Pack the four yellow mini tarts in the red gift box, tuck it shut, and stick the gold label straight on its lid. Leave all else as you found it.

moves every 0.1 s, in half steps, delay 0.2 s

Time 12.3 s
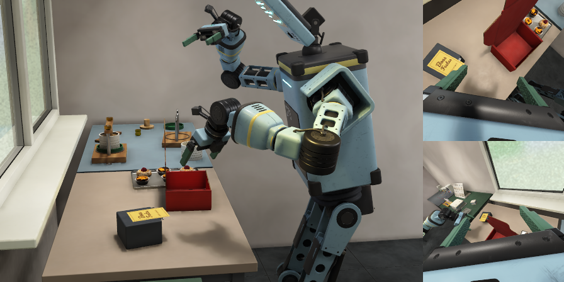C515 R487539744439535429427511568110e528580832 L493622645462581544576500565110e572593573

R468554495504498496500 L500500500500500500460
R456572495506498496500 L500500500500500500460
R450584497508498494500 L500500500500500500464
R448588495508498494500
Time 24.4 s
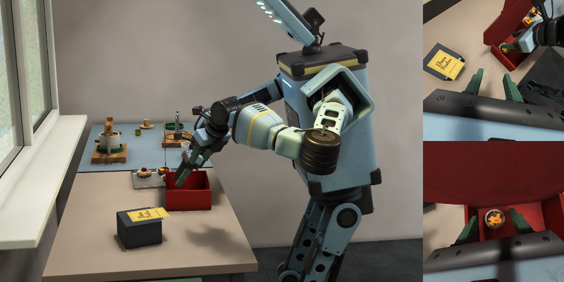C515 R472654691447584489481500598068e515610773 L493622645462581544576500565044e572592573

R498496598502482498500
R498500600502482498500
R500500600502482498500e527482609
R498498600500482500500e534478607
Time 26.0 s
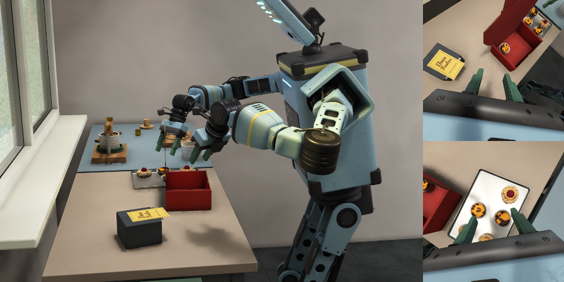C515 R454651765468587462424500565073e533596834 L493622645462581544576500565044e572592573

R500514500
R500504500
hold
hold
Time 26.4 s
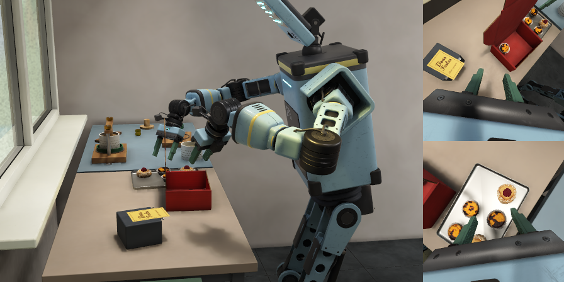C515 R452657767469587460421500561073e532598832 L493622645462581544576500565044e572592573

R502518502
R502536504
R502552504
R500556504
R502552504
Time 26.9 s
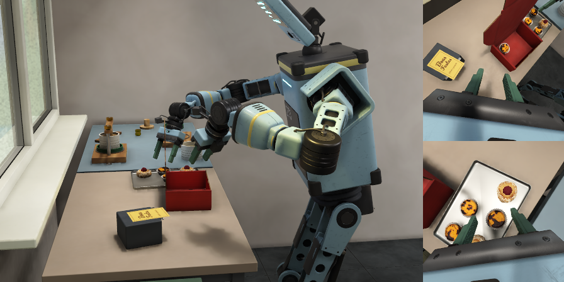C515 R453662767469587460421500561073e533601831 L493622645462581544576500565044e572592573

R500538500
R500520498
hold
hold
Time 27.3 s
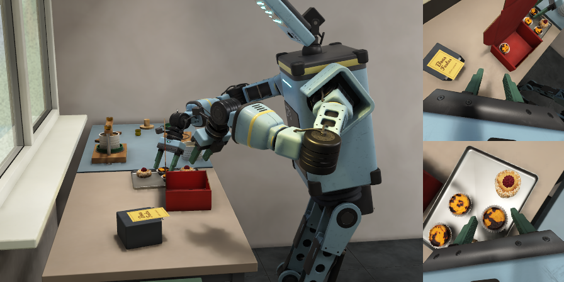C515 R453671768469587460421500561073e533605830 L493622645462581544576500565044e572592573

R500500502500502500497
R500500502500500500496
R500502500500500500500
R500500500500500500497
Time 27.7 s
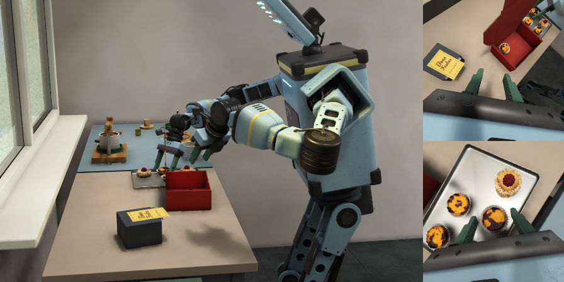C515 R453672768469587461421500562069e533605830 L493622645462581544576500565044e572592573

hold
R500500500500500500497
R500500500
R500500500500500500497
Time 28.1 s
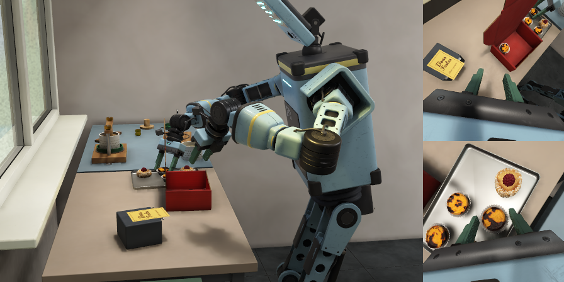C515 R453672768469587461421500562063e533605830 L493622645462581544576500565044e572592573

hold
R500500500500500500497
hold
hold
hold
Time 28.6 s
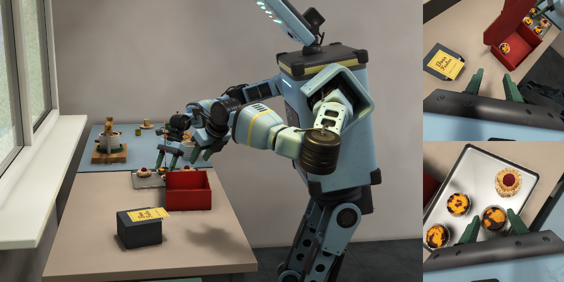C515 R453672768469587461421500562058e533605830 L493622645462581544576500565044e572592573

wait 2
R500500500500500500497
R500500500500500500496
R500500500500500500509
hold
R500492500
R500478500
R500454500
R500430500e498464516
R502416496500502500500
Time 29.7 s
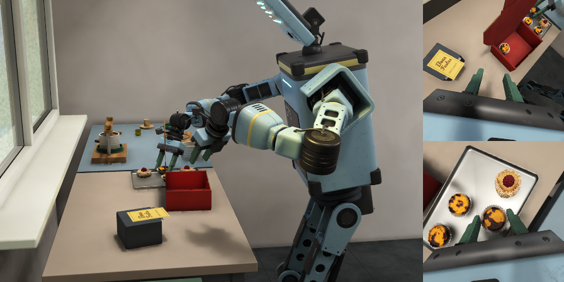C515 R453670768469587461421500562057e533604830 L493622645462581544576500565044e572592573

R510416490500506500497
R521432478500514500496
R529458469500522500500
R539482459500528498500
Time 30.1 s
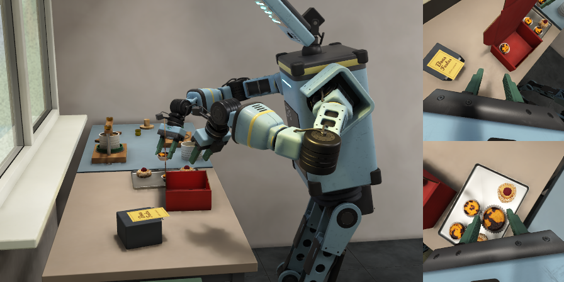C515 R454654767468586461423500563056e533597834 L493622645462581544576500565044e572593573

R543494453500532498500
R545500447500534500500
R543502443498534500500
R535500437498536500500
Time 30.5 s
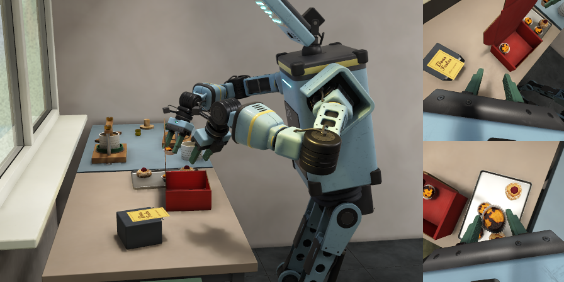C515 R463648757460587470439500579053e532596834 L493622645462581544576500565044e572593573

R526500427500536498500
R516502416500536498500e450518421
R508502408500534500500e448518407
R502500404500534500500e450518395
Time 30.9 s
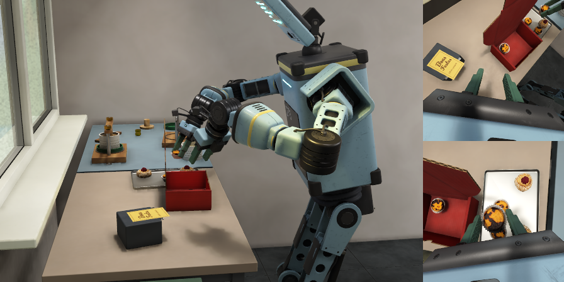C515 R470648742454587481462500593053e524600821 L493622646462581544576500565044e572592573

R500502402500534500500e457518385
R498502408500532500500e467514387
R500508418500528500500e478512399
R499516440500520500500
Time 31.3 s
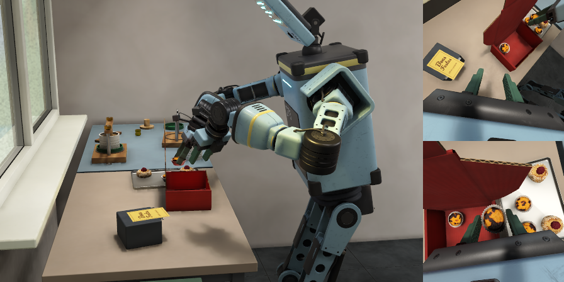C515 R470648724451587492484500599053e516603803 L493622645462581544576500565044e572592573

R499522466498510500500
R500522488498504500500
R500514498
hold
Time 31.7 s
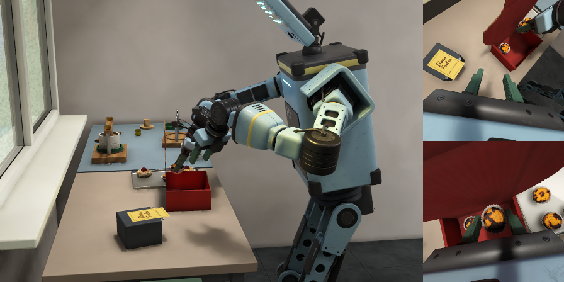C515 R470652710450587500500500600053e514607786 L493622645462581544576500565044e572592573

hold
R500514500
R500528500
R500548500
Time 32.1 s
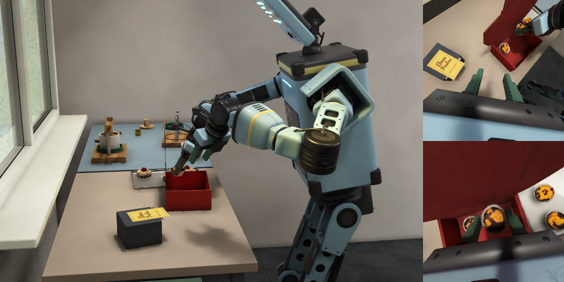C515 R470653710450587500500500600053e514607786 L493622645462581544576500565044e572592573

R500560500
R498562500
R500558500
R500544500
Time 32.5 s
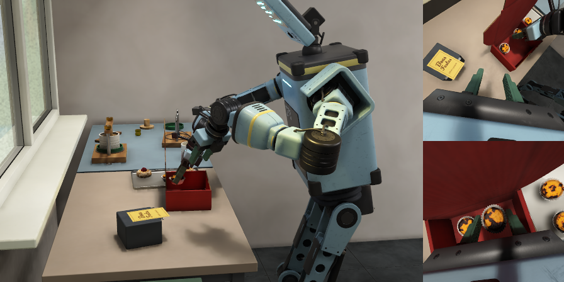C515 R470664710450587500500500600053e516613785 L493622645462581544576500565044e572592573

R500530500
R500514500
hold
hold
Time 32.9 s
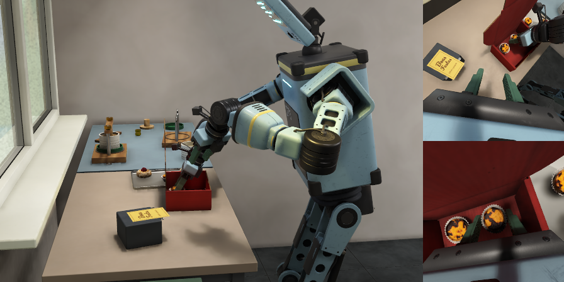C515 R470672710450587500500500600053e518616785 L493622645462581544576500565044e572592573

R502504500500502500516
hold
hold
R498498502
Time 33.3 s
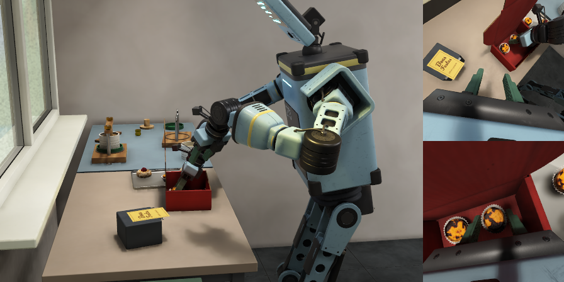C515 R470673710450586500500500600062e518616785 L493622645462581544576500565044e572592573

R498490502
R500476500
R500454500
R500434500
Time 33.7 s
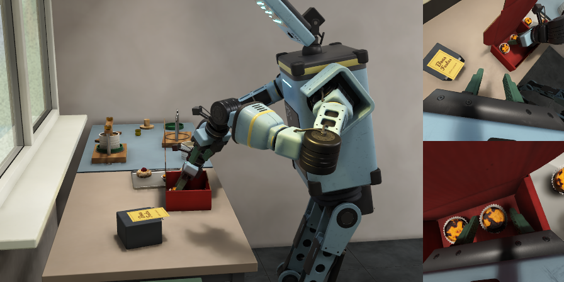C515 R470671710450586500501500600069e518615785 L493622645462581544576500565044e572592573

R502424504500498498500
R506428514502494498500
R511444534502490496500
R521466555502486494500e502474568
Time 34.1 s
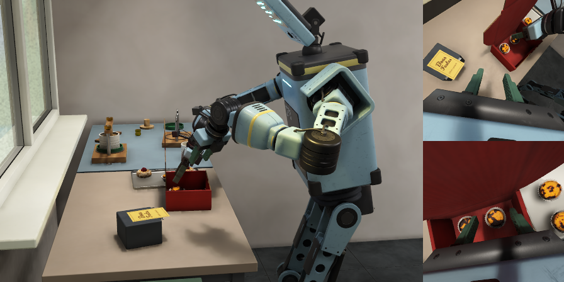C515 R471655712450587499498500600069e515609788 L493622645462581544576500565044e572592573

R524484573502480492500
R524494585502474492500
R510498588502472490505
R486500584502470490500
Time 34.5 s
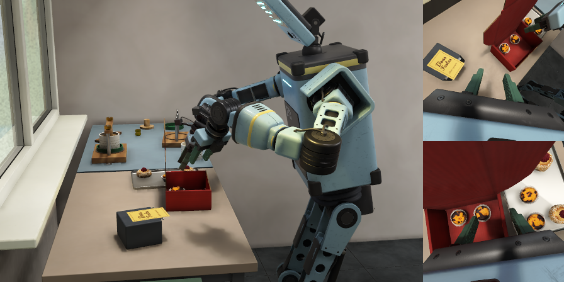C515 R475651724454589495486499599069e516605800 L493622645462581545576500565044e572592573

R460500573502470490500
R441502561504472488500
R435508546504474490500
R445518535502480494500
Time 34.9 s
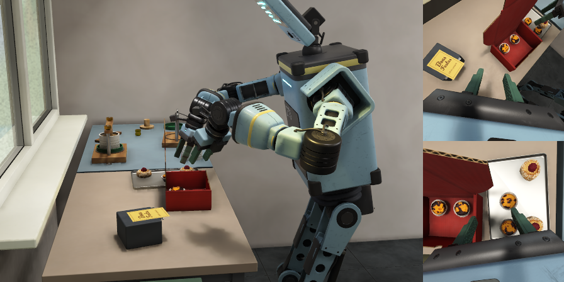C515 R470650741463592487465499594074e522601818 L493622646462581544576500565044e572592573

R465528523500488496500
R486532512500494498500
R496526502
R498514500
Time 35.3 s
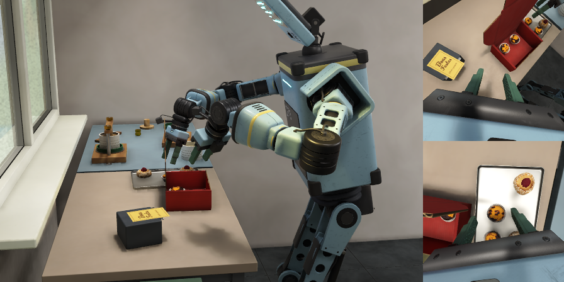C515 R460656748470594483453501588074e523600819 L493622645462581544576500565044e572592573

hold
hold
hold
R500518500
R500538500
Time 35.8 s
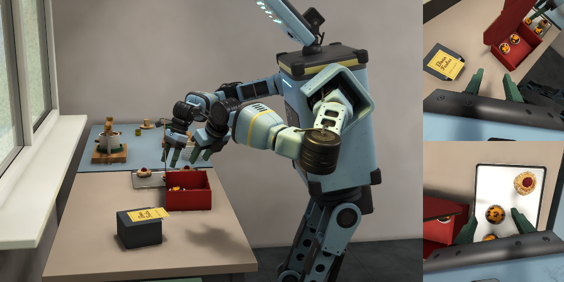C515 R460658748470594484453500588074e523601819 L493622645462581544576500565044e572592573

R500552498
R498556498
R500552500
R500540500
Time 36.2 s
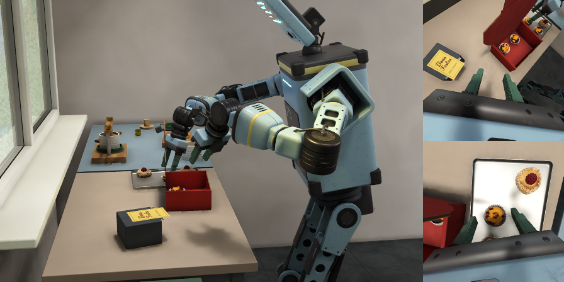C515 R460664748470594484453500588074e523604818 L493622645462581544576500565044e572592573

R500522500
hold
hold
R500500500500500500497
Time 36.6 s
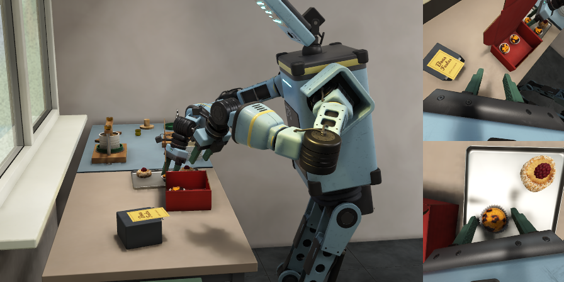C515 R460673748470594484453500588074e524608816 L493622645462581544576500565044e572592573

R500500500500500500496
hold
R500500500500500500497
Re496492502
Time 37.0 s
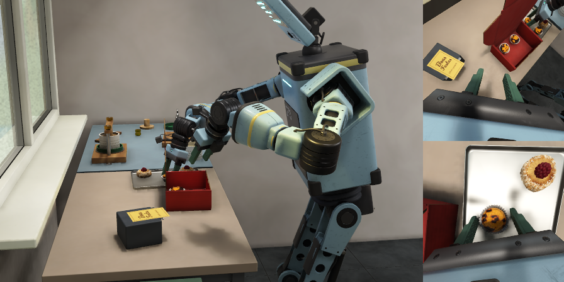C515 R460673748470594484453500588070e524608816 L493622645462581544576500565044e572592573

R500500500500500500497
R500498500
R500498500500500500497
hold
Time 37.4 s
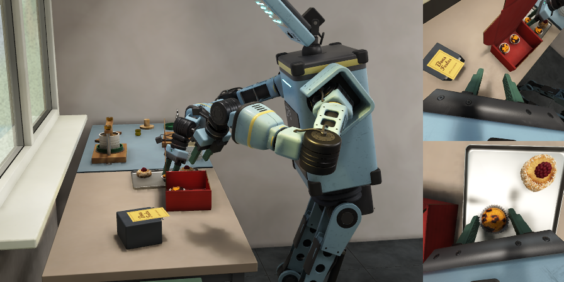C515 R460673748470594484453500588064e524607816 L493622645462581544576500565044e572593573

R500500500500500500497
hold
hold
hold
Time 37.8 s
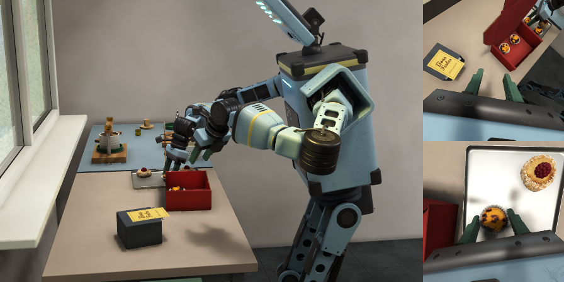C515 R460673748470594484453500588059e524607816 L493622645462581544576500565044e572593573

hold
R500500500500500500497
R500500500500500500496
hold
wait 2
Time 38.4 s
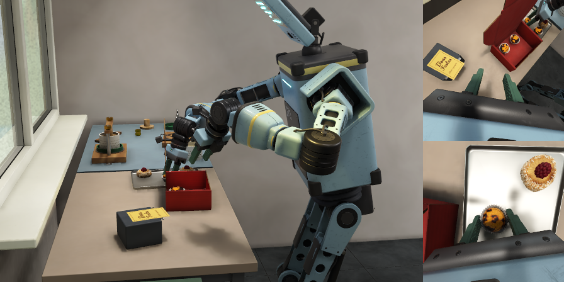C515 R460673748470594484453500588055e524607816 L493622645462581544576500565044e572593573

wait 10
R500484500
R500462500
R500434502
R502418500
R510412492500502500500
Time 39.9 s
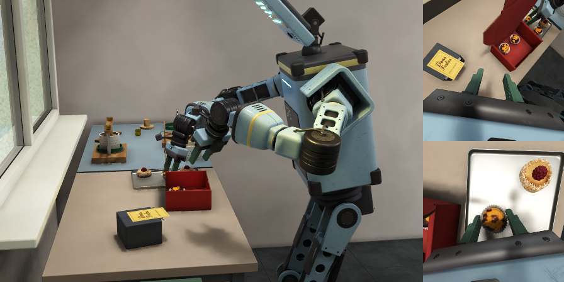C515 R460669748470594484453500588055e523605817 L493622645462581544576500565044e572593573

R524424485500506500500
R545448471500510500500
R565472458500514498500
R573490442500516498500
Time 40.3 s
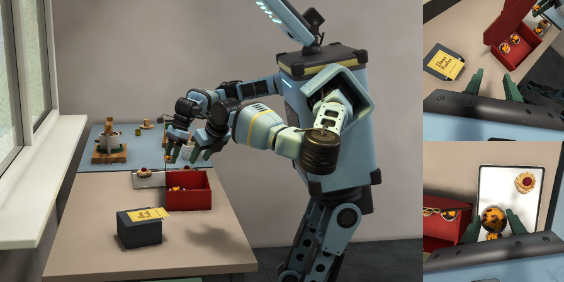C515 R462652746469594484454500589055e522598819 L493622645462581544576500565044e572592573

R572498430500518500500
R558504417500516500500
R544504407500514500500e470510419
R532502401500512498500
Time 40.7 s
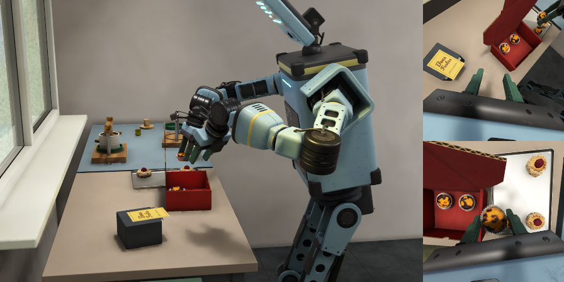C515 R479648732467594488467500594055e518601810 L493622646462581544576500565044e572593573

R524502399500510498500
R520504398500510498500
R520504400500510500500
R518506408500510502500
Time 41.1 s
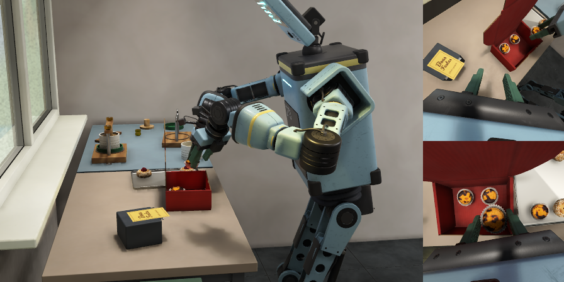C515 R485649711467594491475500597055e513603789 L493622645462581544576500565044e572592573

R516514422500508500500
R509522452
R505526478498502500500
R500518494
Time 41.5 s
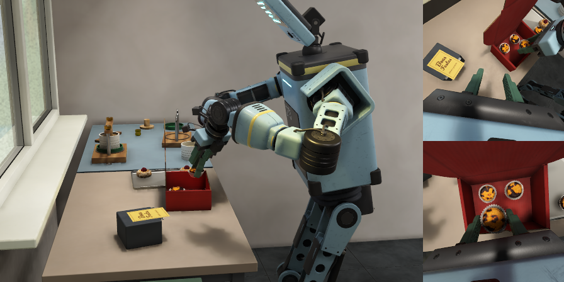C515 R489651692467594494482500598055e513605772 L493622645462581544576500565044e572592573

hold
hold
hold
R500512500
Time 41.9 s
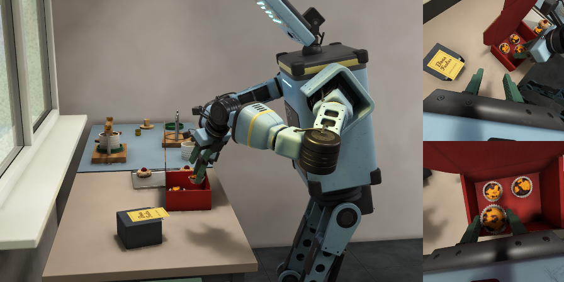C515 R489654691467594494482500598055e513606771 L493622645462581544576500565044e572592573

R500528500
R502546500
R500558500
R500562498
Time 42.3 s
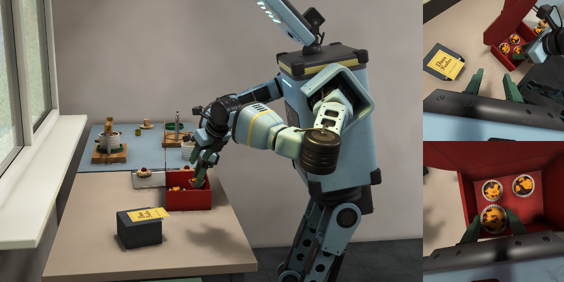C515 R489660691467594494482500598055e514609771 L493622645462581544576500565044e572592573

R500556500
R502542500
R500528500
R500514500
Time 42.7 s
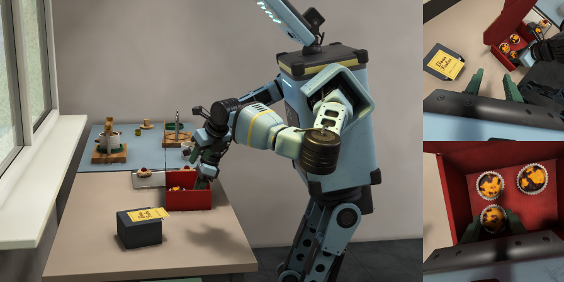C515 R489672691467594494482500598055e517614771 L493622645462581544576500565044e572592573

hold
hold
R500502500500500500514
hold
hold
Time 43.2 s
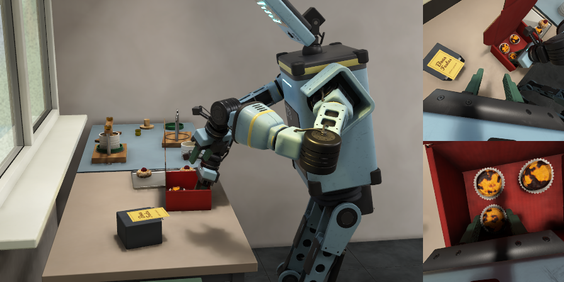C515 R489673691467594493482500598055e517615771 L493622645462581544576500565044e572592573

hold
R500490500
R500474500
R498452500
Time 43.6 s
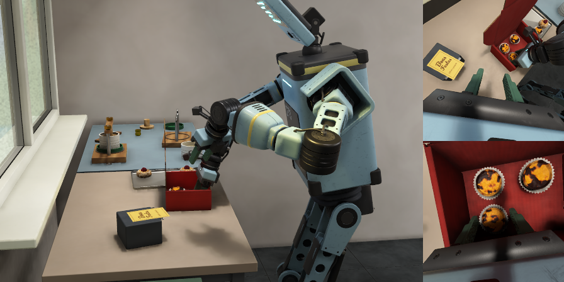C515 R489674691467594493482500598069e517615771 L493622645462581544576500565044e572592573

R500428500
R500420506502498500505
R498426518500492500500
R495446536500486500500
